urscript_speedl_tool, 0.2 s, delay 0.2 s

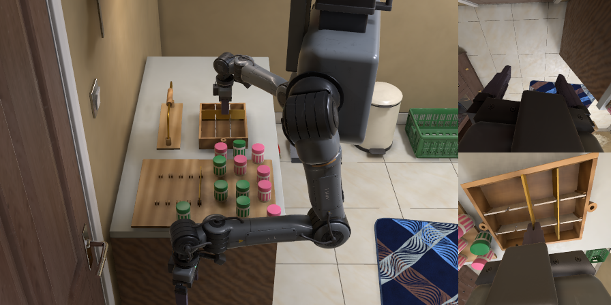R -8 1307 1925, 0 100 1, -2 -1 100, 2. L -103 1282 1028, 0 100 0, 21 0 98, 94. Base. Camera 2253, 0 62 79, 100 -1 0

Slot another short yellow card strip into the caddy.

speedl(in_tool([0.002, -0.002, 0.051, 0.00, 0.00, 0.00]), a=5) # right
rq_move(255) # right
speedl(in_tool([0.000, 0.000, 0.000, 0.00, 0.00, 0.00]), a=5) # left
rq_move(0) # left
set_base([0.000, 0.000, 0.00])
